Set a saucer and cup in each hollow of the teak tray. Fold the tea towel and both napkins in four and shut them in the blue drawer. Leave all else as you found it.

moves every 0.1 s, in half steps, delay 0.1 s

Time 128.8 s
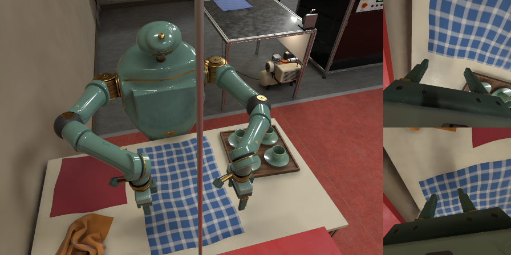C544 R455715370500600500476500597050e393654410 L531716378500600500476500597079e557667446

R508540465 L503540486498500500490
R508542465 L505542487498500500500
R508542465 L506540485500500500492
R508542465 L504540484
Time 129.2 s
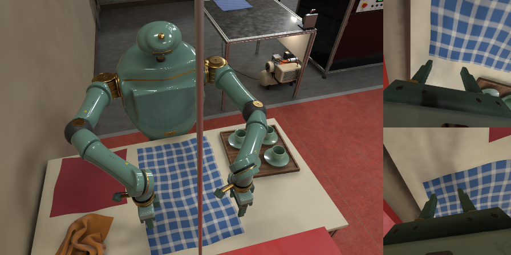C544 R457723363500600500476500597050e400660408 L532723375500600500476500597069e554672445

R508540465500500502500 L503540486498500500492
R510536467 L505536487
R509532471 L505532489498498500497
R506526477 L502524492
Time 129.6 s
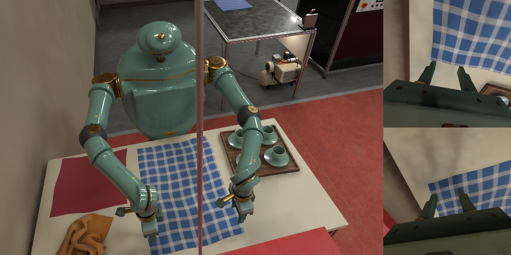C544 R460733355500600501476499597050e410666408 L533733371500600500476500597050e549677443

R504518484 L501516494
R504508493 L500508498
L500502500
R500498500
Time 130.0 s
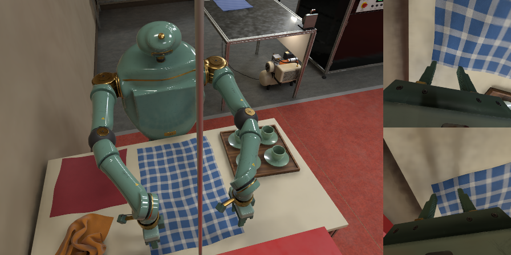C544 R460737352500600500476500597050e417670409 L533736370500600500476500597050e546679442

hold
hold
R500502500 L498504500
R500508500 L497510497
R500516498 L493516494500502500500
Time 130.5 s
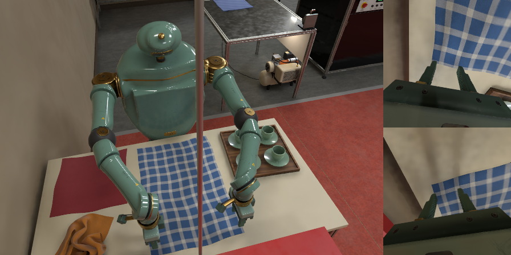C544 R460737352500600500476500597050e417670409 L533737370500600499475501597050e546679442

R500518498 L494518492
R500520498 L493520494
R500520498 L493520494500500500500
R500520500 L497520497
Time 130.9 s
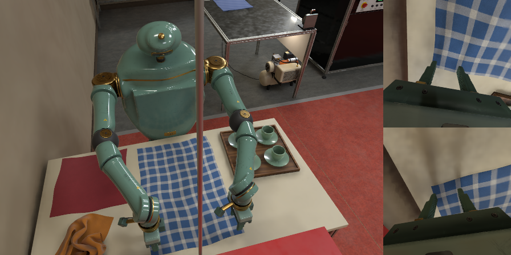C544 R461741351500600500476500597050e419673410 L532741368500600500476500597050e541680441

R500518500 L498518500
R500514500 L500514500
R500508500 L500510500
hold
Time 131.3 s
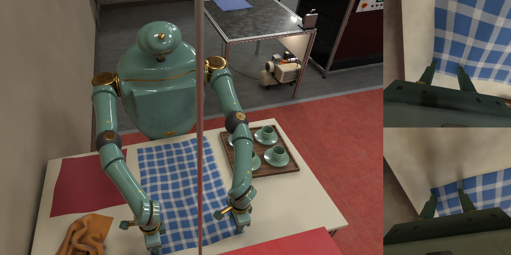C544 R461745351500600500476500597050e421676410 L531745368500600500476500597050e537681440

R500500502
hold
L500500502
hold
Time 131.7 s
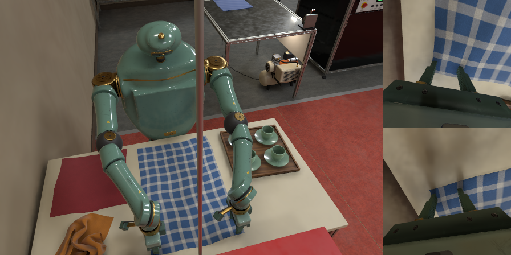C544 R461746351500600500476500597050e421676410 L531745368500600500476500597050e536682440

hold
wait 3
R498498501
hold
hold
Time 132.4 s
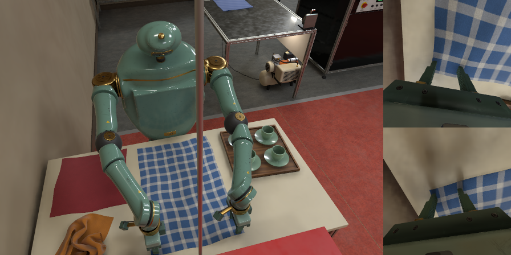C544 R460745351500600500476500597050e421676410 L531745368500600500476500597050e536682440

hold
R500500500
R500504500 L500502502
R500506502 L500504502
R500506502
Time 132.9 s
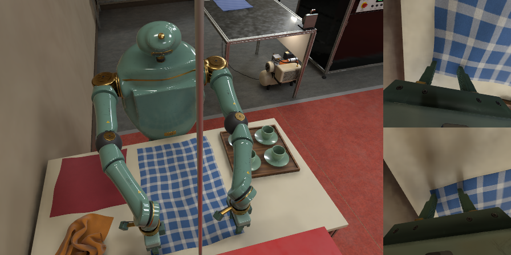C544 R460746351500600500476500597050e421676410 L531745368500600500476500597050e537682440

R500506500
hold
L500506502
hold
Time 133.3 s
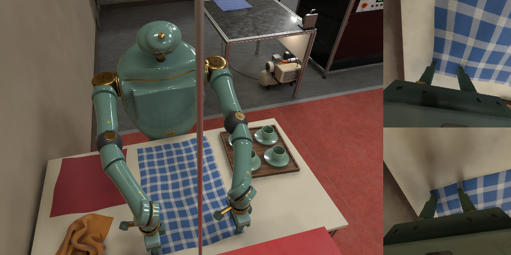C544 R460746351500600500476500597050e421677410 L531746368500600499476501597050e536682440

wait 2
R500508502500500500490 L499504504502500500490
R499506504500500500490 L499504506502500500490
R499506506500500500495 L498506508502500500496
R498506508 L498506508
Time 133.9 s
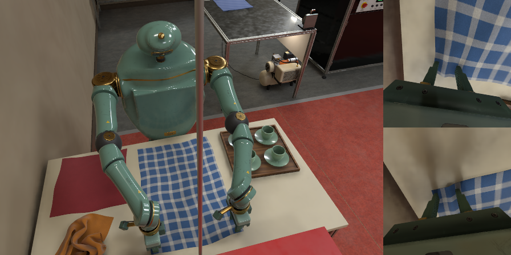C544 R460746351500600500476500597037e421676410 L531746368500600500476500597039e537682440

R498506508500500498493 L500504510502500500492
R498506510 L500504510
R498506508500500500494 L498506508500500500494
R498506510 L498506510
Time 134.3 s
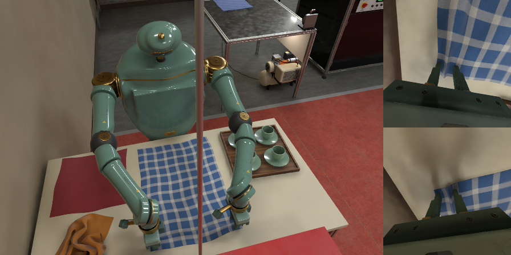C544 R460746353500600500476500597024e417676409 L531746369500600500477500597024e541683441

R498506508500500500493 L498506510502500500493
R498506508 L500506510
R498506508500500500495 L500506508502500500495
R498506510 L500506510
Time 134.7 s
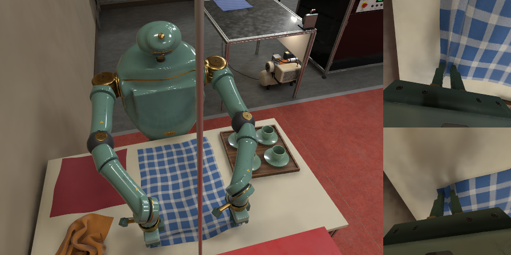C544 R460746354500600500476500597012e414675409 L530746371500600500477500597012e544683442

R498506508500500500495 L498506510500500500494
R498506510 L498506510500500500494
R498506508500500500495 L500506508
R498506510 L500506508
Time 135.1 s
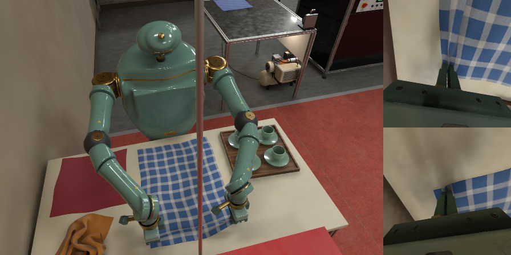C544 R459746356500600499476501597003e412674408 L530746372500600499477501597004e547684443

R498508508502500500500 L500506508
hold
R499506504
hold
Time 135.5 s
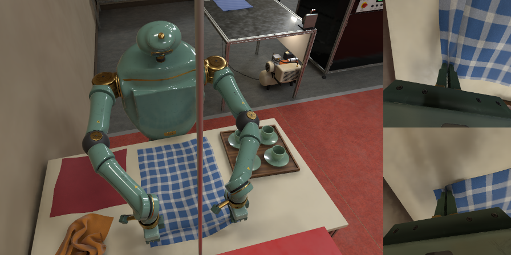C544 R459746356500600499476501597002e411674408 L530746373500600499477501597004e549684444

hold
R499500504 L500500502
R499492506 L499492504
R498482508 L498482508
R498472510 L497470512
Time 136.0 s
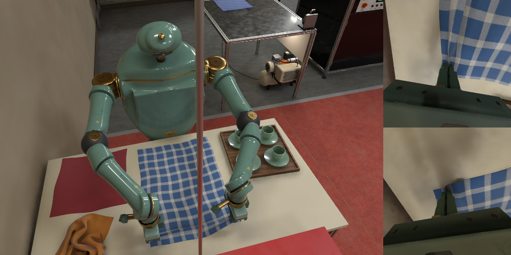C544 R459745357500600500476500597002e410674408 L530745374500600500477500597003e549684444

R496464516 L496464516
R495458521 L495458519
R494454527 L494454525
R493452529 L494452527
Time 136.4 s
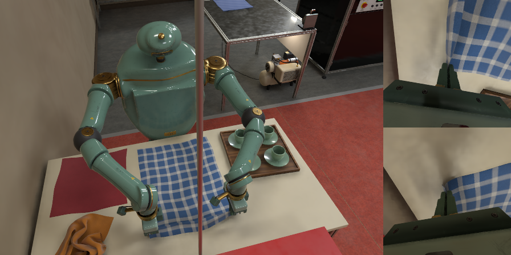C544 R458737361500600499476501597002e405669408 L529737377500600499477501597003e554681446

R493452529 L493452529
R493452529 L494450527
R493454531 L491452531
R492456535 L490454533502500500500
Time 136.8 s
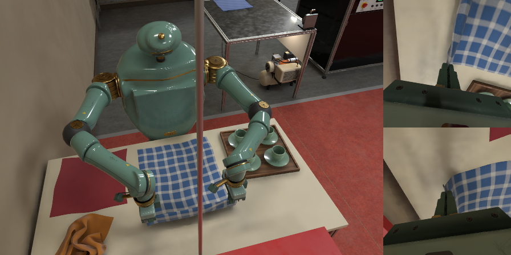C544 R457727367500600499476501597002e398661408 L527727383500600499477501597003e560676448

R491458539 L491458537
R490460541 L490462541
R490464543 L490464543
R489468545 L487466544
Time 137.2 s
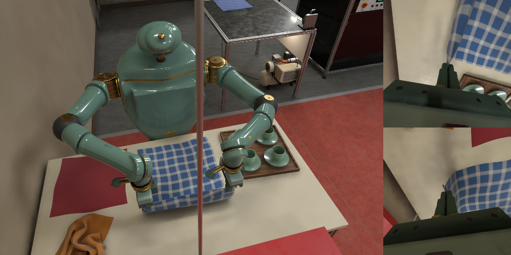C544 R454718375500600499476501597002e392656410 L525718391500600499476501597003e566671451

R490470541 L488468540
R491474537 L489472536
R493480529 L493478529
R495486521 L495486521
